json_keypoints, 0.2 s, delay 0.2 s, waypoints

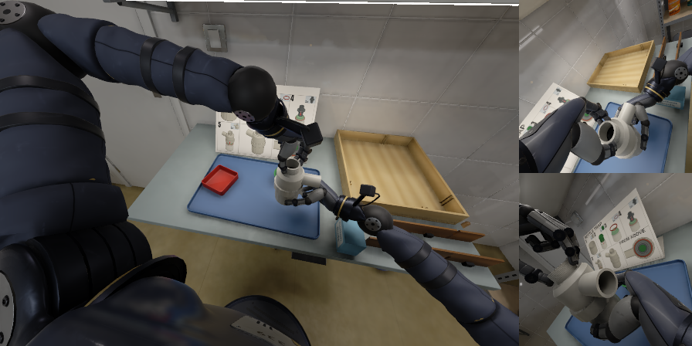R 434 104 122, -42 88 -24, 90 43 0, 61, tips 15 8 125, 24 84 125, 6 84 125, -10 42 56, -22 42 50. L 431 108 231, 0 -1 -100, -92 38 0, 34, tips 15 -22 124, 24 -72 125, 6 -71 125, -10 -42 56, -22 -42 51. Camera 121 37 534, 60 31 -74, 46 -89 0
{"right": {"points": [483.5, -1.5, 150.6, 397.2, 86.6, 121.9, 470.2, 121.1, 122.1], "thumb": [15.0, 7.9, 124.5], "index": [23.6, 83.5, 125.2], "middle": [6.3, 83.9, 125.2], "ring": [-10.0, 42.4, 56.0], "little": [-21.7, 41.7, 50.4]}, "left": {"points": [430.9, 109.7, 351.4, 405.4, 118.5, 231.4, 455.6, 97.8, 231.5], "thumb": [14.9, -22.1, 124.1], "index": [23.5, -71.6, 125.5], "middle": [6.2, -71.2, 125.0], "ring": [-10.3, -41.9, 56.3], "little": [-21.9, -41.9, 51.0]}}

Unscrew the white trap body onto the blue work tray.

{"right": {"points": [483.3, -2.2, 151.4, 403.8, 88.9, 121.8, 464.1, 117.3, 122.0], "thumb": [18.7, 43.8, 117.6], "index": [21.9, 63.8, 122.7], "middle": [5.9, 67.0, 121.4], "ring": [-10.3, 41.8, 56.4], "little": [-20.9, 40.8, 51.1]}, "left": {"points": [430.9, 108.3, 352.1, 413.7, 98.7, 232.2, 448.5, 115.9, 232.1], "thumb": [19.9, -44.6, 118.1], "index": [22.6, -59.6, 122.2], "middle": [6.1, -60.2, 121.0], "ring": [-10.5, -42.0, 56.4], "little": [-21.6, -41.9, 50.8]}}
